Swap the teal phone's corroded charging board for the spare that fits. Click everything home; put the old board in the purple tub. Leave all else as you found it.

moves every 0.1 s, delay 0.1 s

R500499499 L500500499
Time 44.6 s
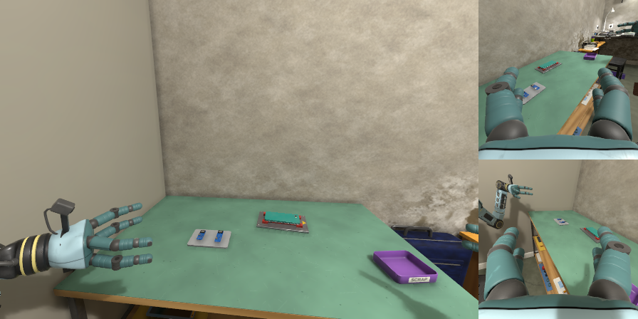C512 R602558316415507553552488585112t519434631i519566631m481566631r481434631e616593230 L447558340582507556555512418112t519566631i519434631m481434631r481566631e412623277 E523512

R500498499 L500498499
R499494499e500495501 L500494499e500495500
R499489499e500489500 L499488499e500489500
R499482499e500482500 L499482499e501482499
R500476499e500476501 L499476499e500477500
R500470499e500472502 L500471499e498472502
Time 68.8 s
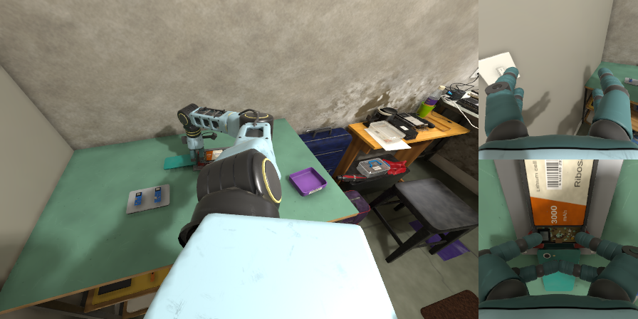C545 R454649401500600500517500401040t519473611i519530613m481506600r481494600e512578353 L411546145420507560561512579112t519566631i519434631m481434631r481566631e482611131 E415545

R501490499t500520485
hold
hold
hold
hold
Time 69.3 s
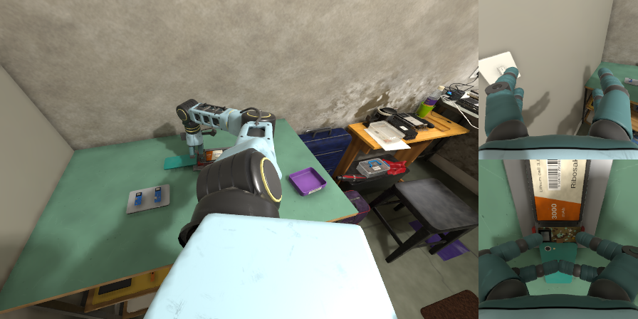C545 R454646401500600500516500401040t519473611i519530614m481506600r481494600e512577353 L411546145420507560561512579112t519566631i519434631m481434631r481566631e482611131 E415545

R502488498501501501500t500519487i500470474m500499499r500501499
R507477496502502501500t500515490i500473479m500503502r500497502
R524473491506507502500t500512493i500478484m500506504r500494504
R543475486511512503500t500510495i500480487m500508505r500492505
R559480483515516504500t500509495i500482488m500507504r500492504
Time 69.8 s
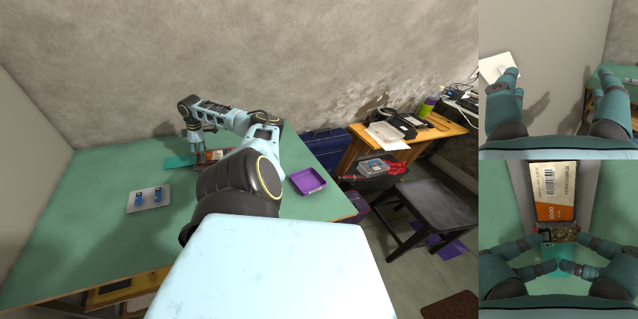C545 R460639399498600506510506401040t519473611i519530614m481511604r481489604e522581349 L411546145420507560561512579112t519566631i519434631m481434631r481566631e482611131 E415545

R567482482517518504500t500508496i500484489m500506503e563532448
R568485481517518503500t500507497i500485490r500496502e553536439
R567487480516519503500t500506497i500486490m500503501r500497501e545532436
R566490480513519502500i500487491m500503501e535528435
R567492479510519501500r500498501e528522436
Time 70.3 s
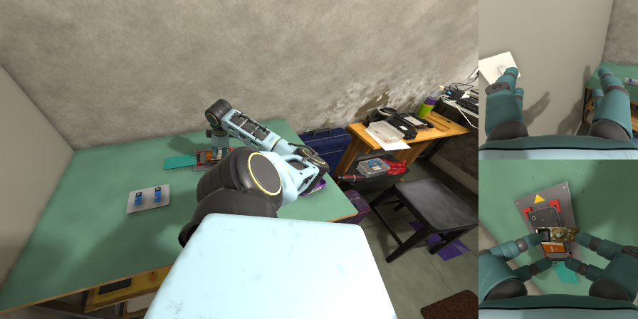C545 R487632392497595530484529406040t519472612i519529613m481517607r481483607e544594325 L411546145420507560561512579112t519566631i519434631m481434631r481566631e481611131 E415545

R567494480507519500500i500488492e522515441
R567497480504519500500e518509446
R566499481500518501500i500489492m500501500r500499500e509512450
R566502481498518503500e505511453
R566505481496517506500e503508455
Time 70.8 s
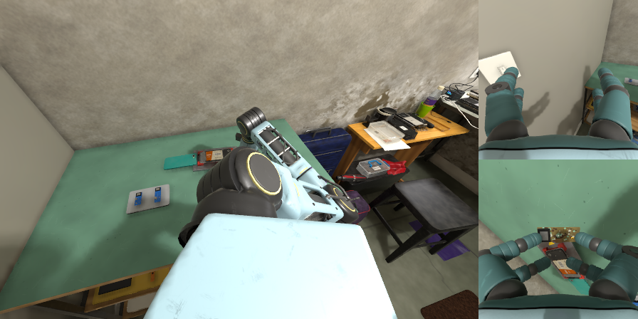C545 R515630384503593535459534415040t519472612i519529613m481519607r481481607e551600302 L411546145420507560561512579112t519566631i519434631m481434631r481566631e481611131 E415545

R567507480497517509500
R567509480497517513500
R567510481498516515500t500506497
R567511481499516517500e499499469
R566512482499515518500e498499475
